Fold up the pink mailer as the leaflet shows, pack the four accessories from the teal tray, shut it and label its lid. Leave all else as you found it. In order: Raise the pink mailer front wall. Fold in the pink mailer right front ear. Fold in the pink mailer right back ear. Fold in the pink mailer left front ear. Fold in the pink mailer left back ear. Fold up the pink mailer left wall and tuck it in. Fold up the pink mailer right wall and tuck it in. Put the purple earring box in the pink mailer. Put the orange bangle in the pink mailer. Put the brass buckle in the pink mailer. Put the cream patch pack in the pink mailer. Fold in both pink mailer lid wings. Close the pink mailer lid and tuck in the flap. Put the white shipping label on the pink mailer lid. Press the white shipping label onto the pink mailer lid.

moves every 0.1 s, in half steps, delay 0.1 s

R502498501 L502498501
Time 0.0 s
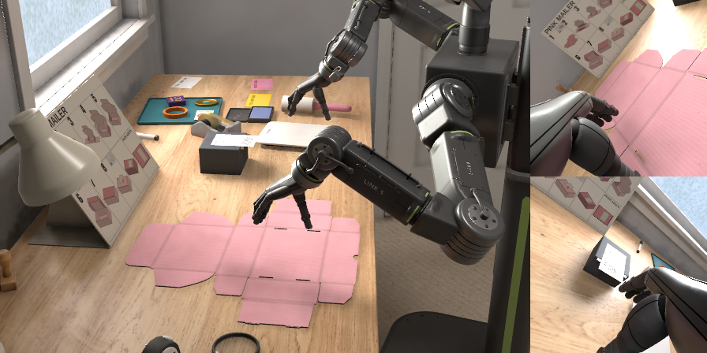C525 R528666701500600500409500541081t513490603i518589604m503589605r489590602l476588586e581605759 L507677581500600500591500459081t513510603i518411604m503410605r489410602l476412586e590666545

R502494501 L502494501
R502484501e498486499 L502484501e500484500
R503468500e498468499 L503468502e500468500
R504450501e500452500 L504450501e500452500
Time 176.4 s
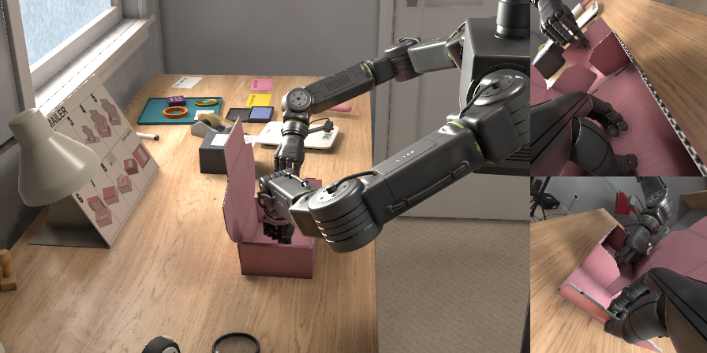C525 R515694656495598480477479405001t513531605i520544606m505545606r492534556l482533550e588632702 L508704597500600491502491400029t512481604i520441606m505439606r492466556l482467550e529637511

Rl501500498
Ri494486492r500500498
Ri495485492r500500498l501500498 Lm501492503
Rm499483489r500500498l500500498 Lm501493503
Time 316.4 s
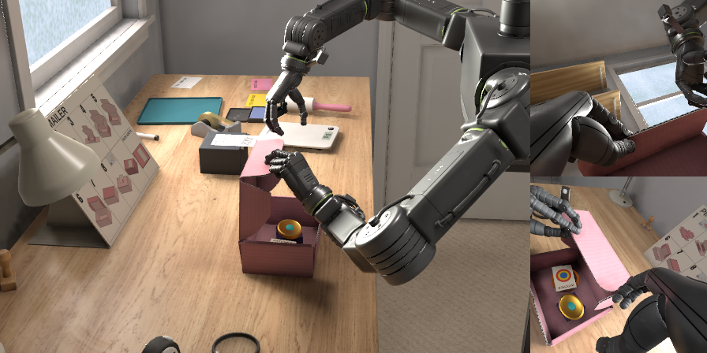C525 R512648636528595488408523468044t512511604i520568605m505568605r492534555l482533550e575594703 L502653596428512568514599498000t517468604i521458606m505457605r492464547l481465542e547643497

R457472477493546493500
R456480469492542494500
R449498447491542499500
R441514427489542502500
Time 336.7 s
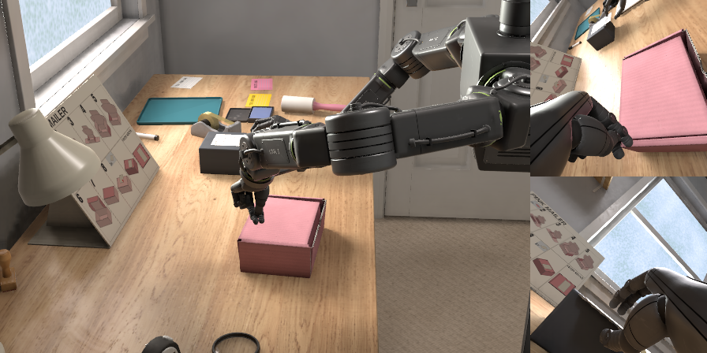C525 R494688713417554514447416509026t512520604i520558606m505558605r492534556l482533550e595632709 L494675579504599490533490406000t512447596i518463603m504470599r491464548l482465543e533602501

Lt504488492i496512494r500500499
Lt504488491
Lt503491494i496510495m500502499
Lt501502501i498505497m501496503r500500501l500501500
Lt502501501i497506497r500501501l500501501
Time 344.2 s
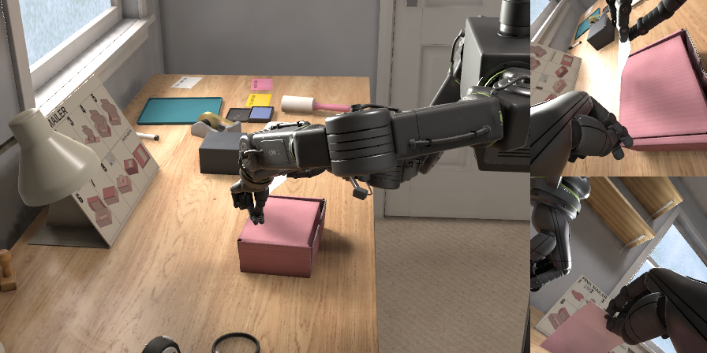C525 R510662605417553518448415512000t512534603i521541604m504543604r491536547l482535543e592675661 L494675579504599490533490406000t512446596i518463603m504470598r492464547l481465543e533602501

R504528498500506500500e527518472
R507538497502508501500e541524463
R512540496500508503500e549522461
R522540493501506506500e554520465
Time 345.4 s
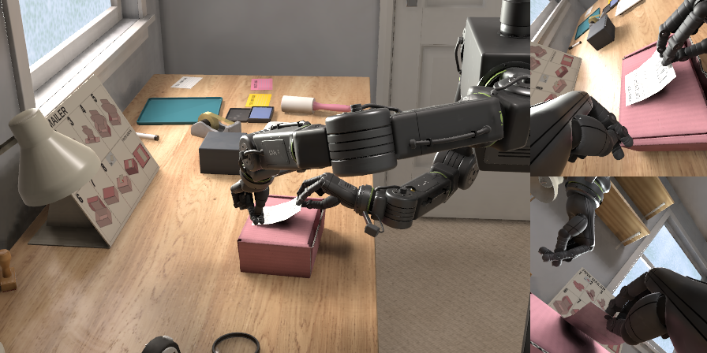C525 R517679603415548524454412513000t512534603i521541604m504543604r491536547l482535543e611682651 L494675579504599490533490406000t512446596i518463603m504470598r492464547l481465543e533602501

L503508551502504501500
R504504501 L503512586502506501500
L504518608503508502500e466514586
L503518614503508502500e468516595
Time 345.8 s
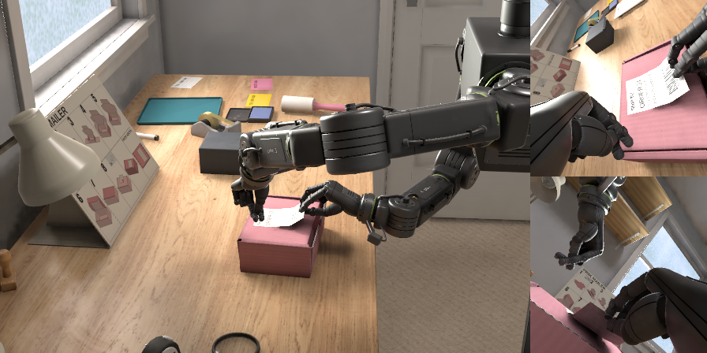C525 R519682603415547524455412513000t512534603i521541604m504543604r491536547l482535543e612682651 L494677585503600491531490406000t512446596i518463603m504470598r492464547l481465543e531604506

L504522606505508503500e474518589
R502498501 L504524581e484524567
L505526555e491522547
L504530532e495524531
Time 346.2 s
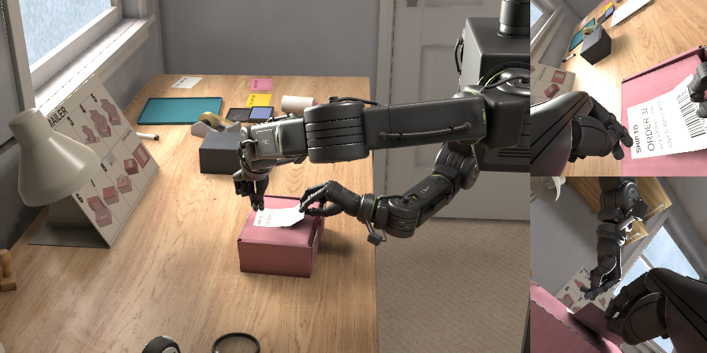C525 R519683603415547524455412513000t512534603i521541604m504543604r491536547l482535543e612682651 L495681603502600493527492404000t512446596i518463603m504470598r492464547l481465543e526607521

L503532520e496520527
L505536513
L505534511
L506524509
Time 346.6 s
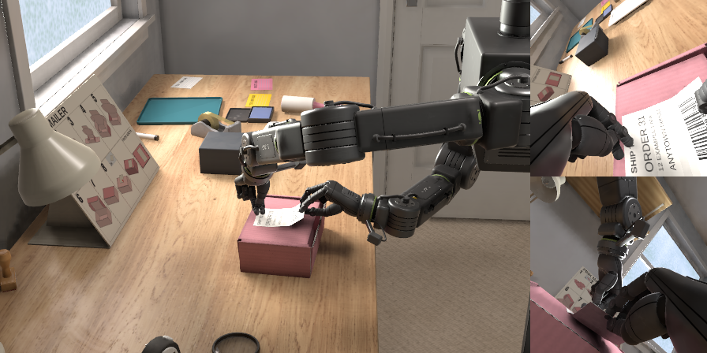C525 R519682603415547524455412513000t512534603i521541604m504543604r491536547l482535543e612682651 L495686607502600493527493404000t512446596i518463603m504470598r492464547l481465543e526610525

Rt502518492i496490495m501492495 L504514505
Li497509495
Ri495489495m500493497
Ri495489494m498496498
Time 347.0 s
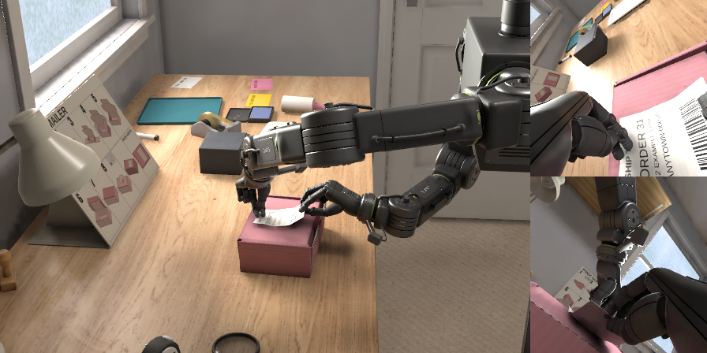C525 R519682603415547524455412513000t512534603i522541604m507542604r491536547l482535543e612682651 L495688609501600494527493404000t512446596i517467601m504470598r492464547l481465543e526611527

hold
Rt502518492m498494497
Rt502514495i500492497m499495498
Rt501505498i502497499m500498499
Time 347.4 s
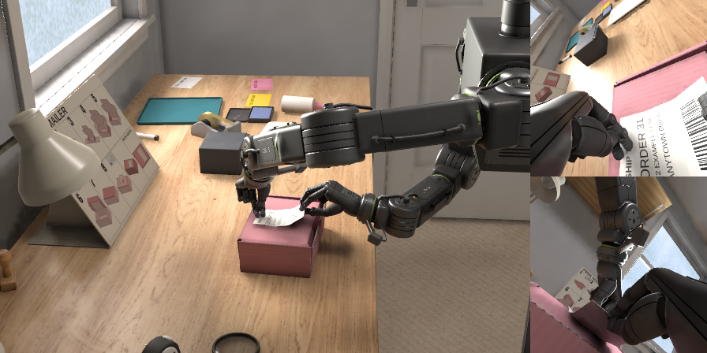C525 R519682603415547524455412513000t511534603i516542604m505543604r491536547l482535543e612682651 L495688609501600494527494404000t512446596i517467601m504470598r492464547l481465543e525611527

Rt501499500i502500500m501500500
Rt500498500i501501500m501501500
Rt500498500i500502500m501502500
Rt500498500i500503500m500503500
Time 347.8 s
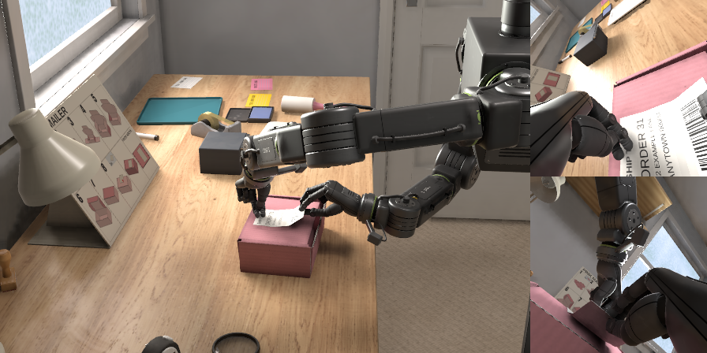C525 R519682603415547524455412513000t512532604i518543605m506543605r491536547l482535543e612682651 L495688609501600494527493404000t512446596i517467601m504470598r492464547l481465543e525611527

Rt500494500i500507500m500508500r500499501l500499501
Rt500486500i501513500m500513500l500500502
Rt501482500i501514501m500514500r500499505l500499503
Rt501483500i502511501r500499504
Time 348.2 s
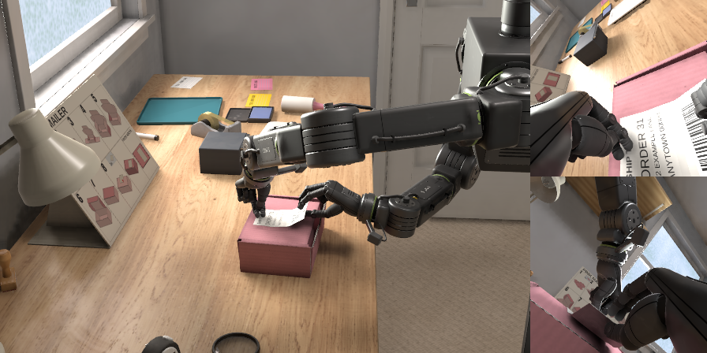C525 R519682603415547524455412513013t512526604i518550604m506552605r492535548l482535544e612682651 L495688609501600494527493404000t512446596i517467601m504470598r492464547l481465543e525611527

Rt501488500l501498504
Rr500498503
Rt501496500r500499503
Rt501497501r500500502l500500502
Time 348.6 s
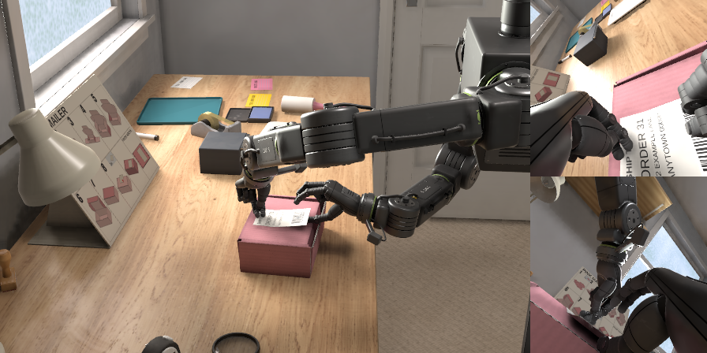C525 R519682603415547524455412513037t512511604i520561605m506561605r492534552l482533548e612682651 L495688609501600494527493404000t512446596i517467601m504470598r492464547l481465543e525611527

R503500500t501498501
R508500499499500494500t501499501r500501501
R515500496497500490500t501500501
R522500496498500489500r500500501
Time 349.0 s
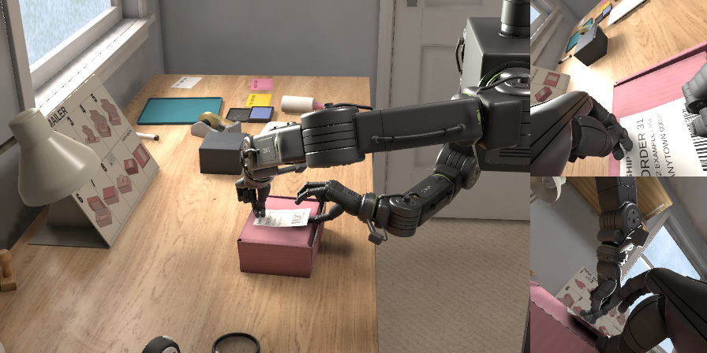C525 R520682603416548524454412513037t513512605i520561605m506561605r492534555l482533550e612682651 L495688609501600494527493404000t512446596i517467601m504470598r492464547l481465543e525611527

R525498496497500490500t500501500
R528498495497500490500t499501500
R528496495497500490500t499503500
R529496494499500492500t499505500
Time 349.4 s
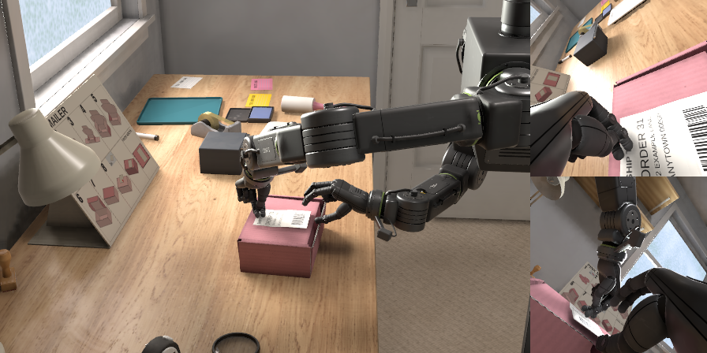C525 R524682602419554523448416514036t513513605i520561605m506561605r492534555l482533550e615682651 L495688609501600494527493404000t512446596i517467601m504470598r492464547l481465543e525611527

R528496495497500493500
R520498497
R511500498500500497500
hold
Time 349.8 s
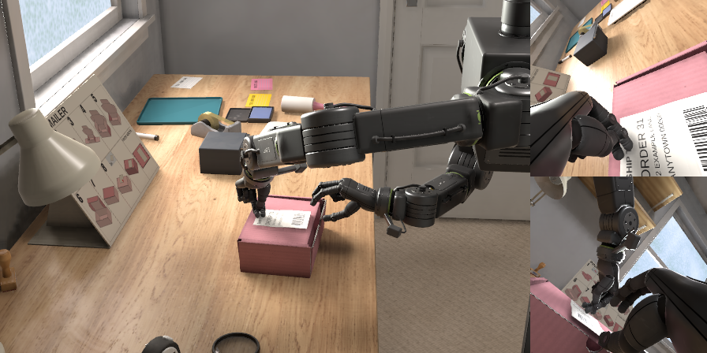C525 R528682601421557522445418515031t512517605i520561605m506561605r492534555l482533550e619683650 L495688609501600494527493404000t512446596i517467601m504470598r492464547l481465543e525611527

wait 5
R500500500
hold
hold
L502500501
hold
hold
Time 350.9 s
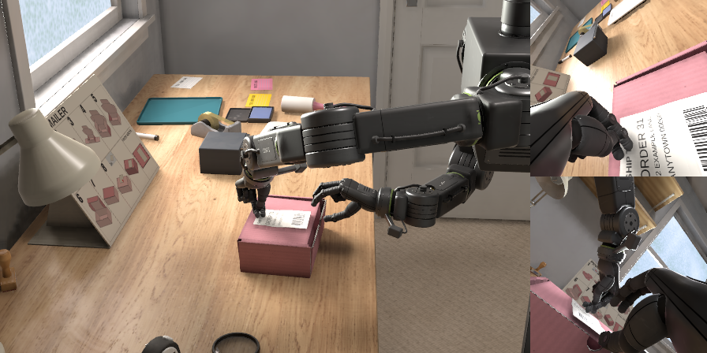C525 R528682601421557522445418515031t512518605i520561605m506561605r492534555l482533550e619683650 L495688609501600493527493404000t512446596i517467601m504470598r492464547l481465543e525611527

hold
L502498501
hold
hold
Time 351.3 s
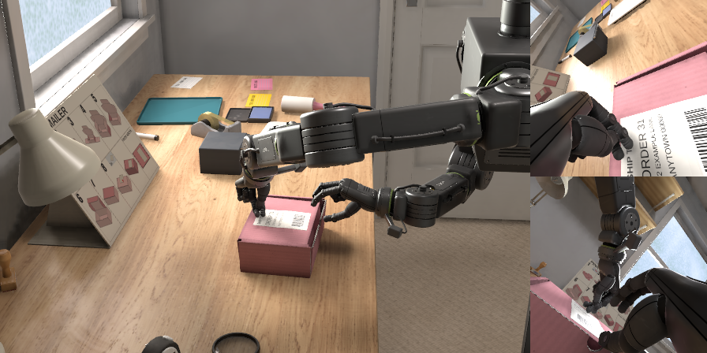C525 R528682601421557522445418515031t512518605i520561605m506561605r492534555l482533550e619683650 L495688609502600493527493404000t512446596i518466602m504470598r492464547l481465543e525611527

hold
hold
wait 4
R506490519497500493500e522500503 Lt504491493i497508495m500501499
R513480541496500485500e543496508 L503498500t502505502i500498500m501491504r500502502l500500501
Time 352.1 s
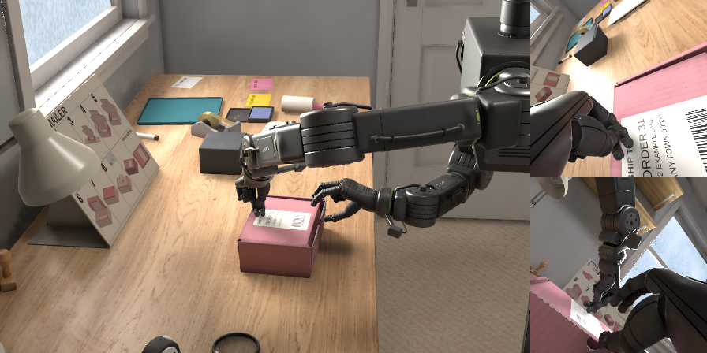C525 R528682601421557522445418515031t512518605i520561605m506561605r492534555l482533550e619683650 L495687609502600493527493404000t512446596i518465603m504470598r492464547l481465543e525611527

R516472568493498475500 L504488498t501525508i502483503m501479506r500502506l501502504
R516468585493494468500 L505480496500502500500t501532509i503478503m501470507
R508470596495488465500 L507478497503512500500i501479503
R500472600496482463500 L508482496504524501500r500500502l500500501
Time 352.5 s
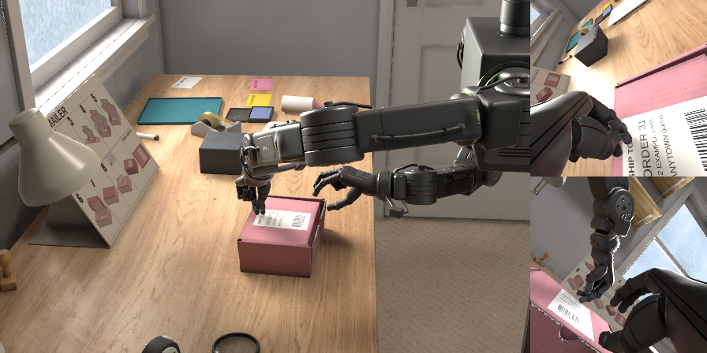C525 R530679610429567519435426517031t512518605i520561605m506561605r492534555l482533550e626681654 L495686609502600493527493404000t514446594i519460602m504466596r492466552l482466546e526610526

R495474601496480463500e479466610 L510490497507536500500t499532510i502479505r500500502l500500501
R492476602495480462500e468456619 L511494495507542500500m501479508l500500501
R491476599495480462500e461442624 L511496495510544500500r500500502l500500501
R491476599496480461500 L511500495510542500500t499533511l500500501
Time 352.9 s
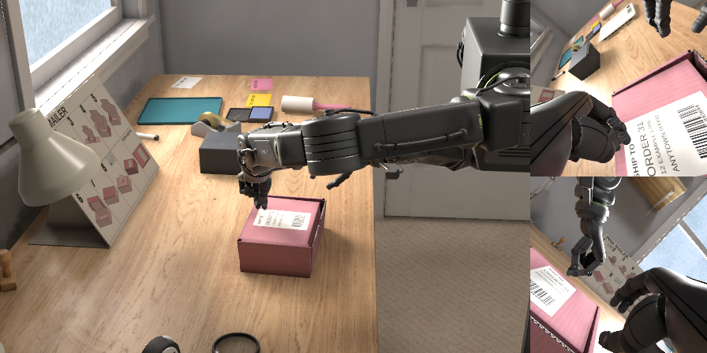C525 R530676627443582510419442511031t512518605i520561605m506561605r492534555l482533550e625676671 L496684608500600496510496401000t514448594i518461599m504461596r492466554l482467548e526614524

R491476599496478461500e463404633 L510508497507532500500t499533510m501482508l500500501
R493478597498480462500e468388629 L507518497503520500500
R492480587497482466500 L506524499t499533510
R495482573495486472500 L506528499l501500501
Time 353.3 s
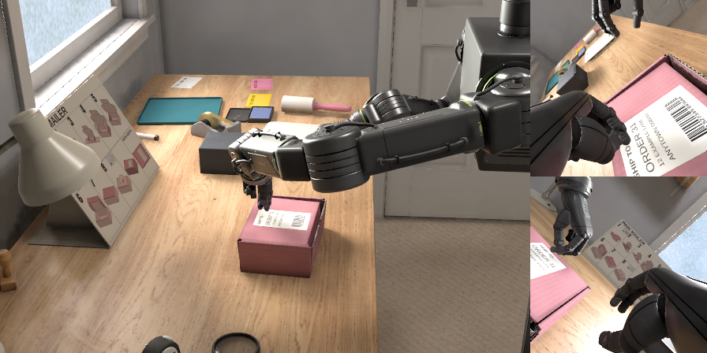C525 R528673643462592503408462501031t512518605i520561605m506561605r492534555l482533550e619662693 L497685608500600500490500400000t514450594i518462599m504460595r492466555l482467549e527619523

R498486545497492480500 L503520500
L504508498
R501496506500498497500 L508486496
L516474494
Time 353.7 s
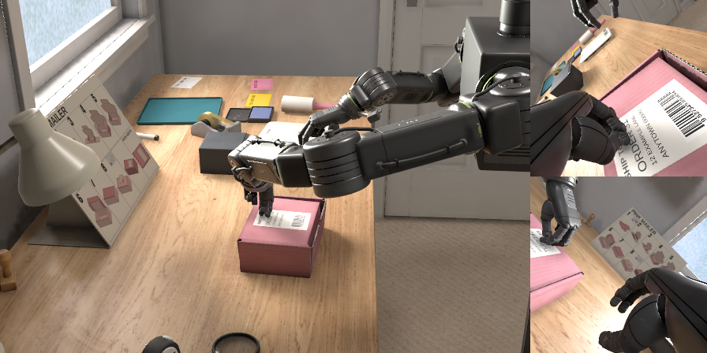C525 R528671652473596499404473496031t512518605i520561605m506561605r492534555l482533550e617650703 L498688608501600500489500401000t513450594i518462599m504460595r492466555l482467550e527621524

L536472491
L552484488e502474470
L548500487
L536512491
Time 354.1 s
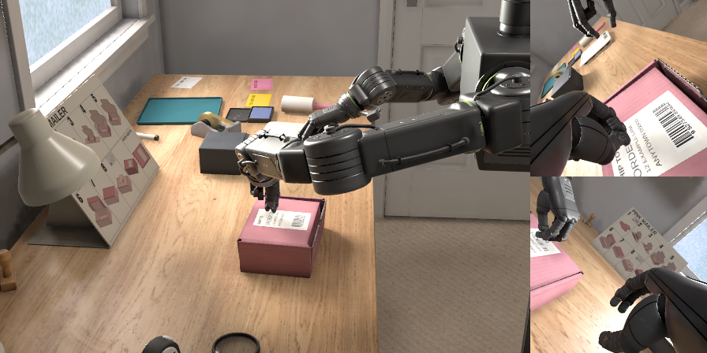C525 R528670653474597499404474496031t512518605i520561605m506561605r492534555l482533550e618649704 L502685607500600500489500401000t513450595i518462599m504460595r492466555l482467550e527618520

L519520494500500500500
L510524497
L504518498
L504506498
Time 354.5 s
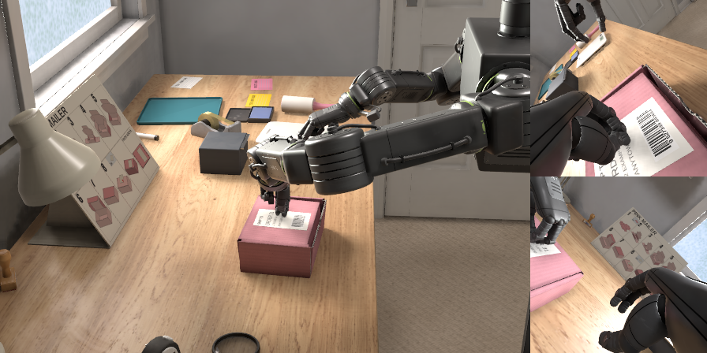C525 R528670653474596499404474496031t512518605i520561605m506561605r492534555l482533550e618650704 L507688606500600500489500401000t513450595i518462599m504460595r492466555l482467550e528618518

L510486497
L518472495
L537472492
L552484488
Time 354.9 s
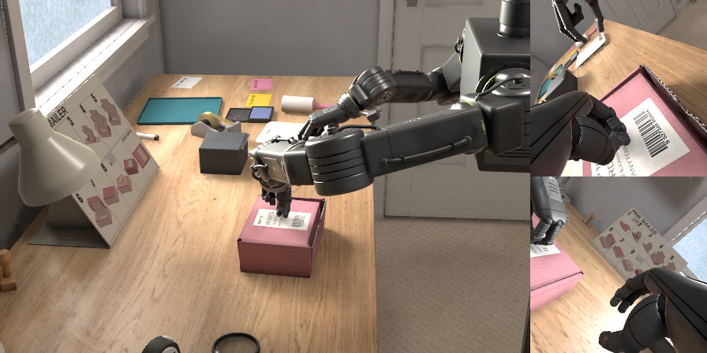C525 R528670653474596499404474496031t512518605i520561605m506561605r492534555l482533550e618650704 L508687606500600500489500401000t513451595i518462599m504460595r492466555l482467550e528617518

L550502488
L536512491e502498494
L521522495e501502498
L510524497
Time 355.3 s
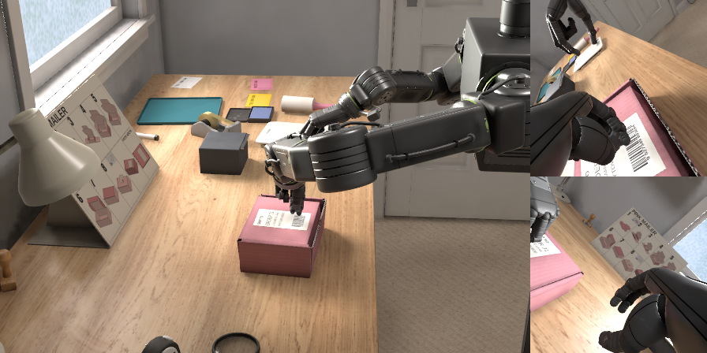C525 R528670653474596499404474496031t512518605i520561605m506561605r492534555l482533550e618650704 L515686604500600500489500401000t513451595i518462599m504460595r492466555l482467550e528615515

L507518497
hold
hold
hold
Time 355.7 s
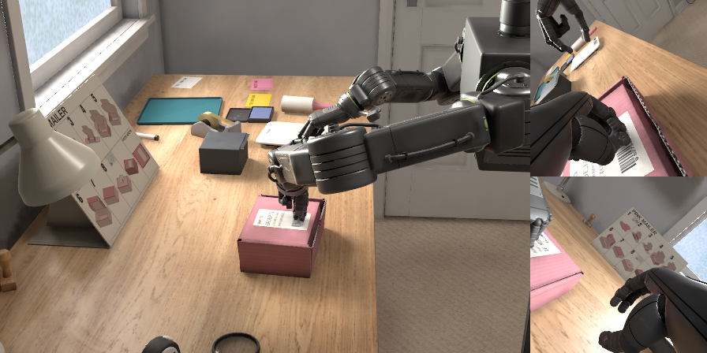C525 R528670653474596499404474496031t512518605i520561605m506561605r492534555l482533550e618649704 L516689604500600500489500401000t513451595i518462598m504460595r492466555l482467550e528616515

hold
hold
R502498497
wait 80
L501490498
L501480498
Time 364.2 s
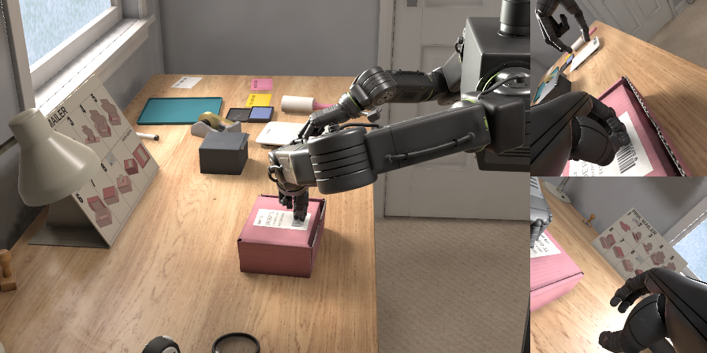C525 R528670653474596499404474496031t512518605i520561605m506561605r492534555l482533550e618650704 L516689604500600500489500401000t513452595i518462598m504460595r492466555l482467550e528616515

L500472500
L501472498
L501480498
hold
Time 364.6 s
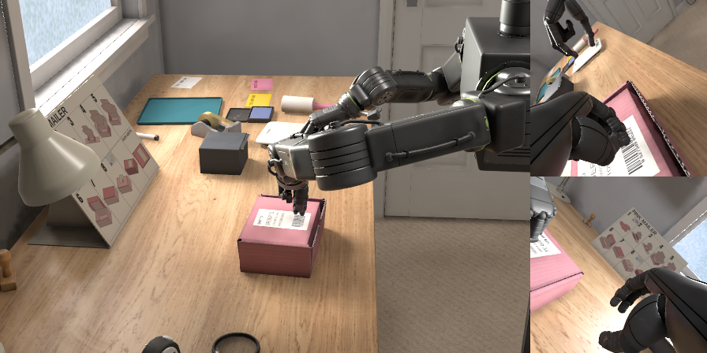C525 R528670653474596499404474496031t512518605i520561605m506561605r492534555l482533550e618650704 L516685604500600500489500401000t513452595i518462598m504460595r492466555l482467550e528614514

hold
hold
L501498498
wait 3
Li499494504m500496505
Li500486506m499487507
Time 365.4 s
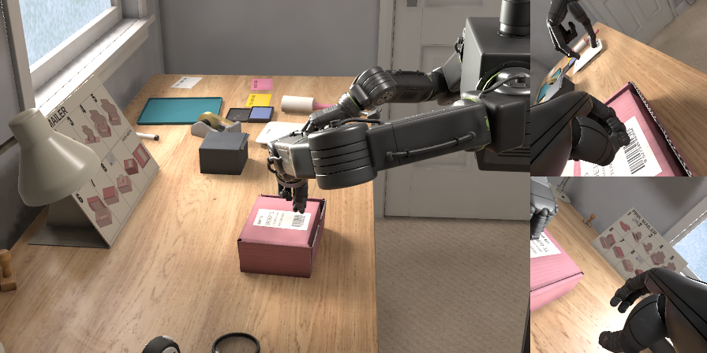C525 R528670653474596499404474496031t512518605i520561605m506561605r492534555l482533550e618650704 L516684604500600500489500401000t513452595i518462598m504460595r492466555l482467550e528614514

Li499486506m500487507
Li500487506m500487508
Lm500487507
hold
Li500488505
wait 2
R490502483502488497500 L500478493t501524508i503480506m501483509
R478504465503474492500 L500456483500498500500t501530509i503476507m500481509
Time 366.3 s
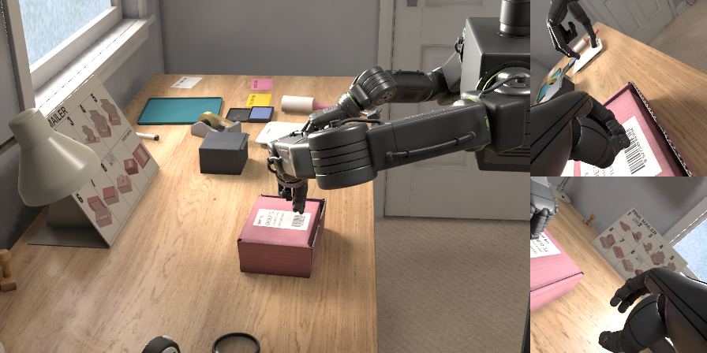C525 R528670653474597499404474495031t512518605i520561605m506561605r492534555l482533550e618650704 L516684604500600500489500401000t512454596i517465598m504462595r492466555l482467550e528614514

R467506450505462489500 L493444461500490500500t501536508i503470507m500476510
R460508442505458489500 L488444438498480499500t500540509i504465508m501468509e519456442
R458508441505454489500 L483454417496470499500t499544509i503463508m501464510
R458508438505454489500 L481466406494462498500t499551509i504456509m501455511
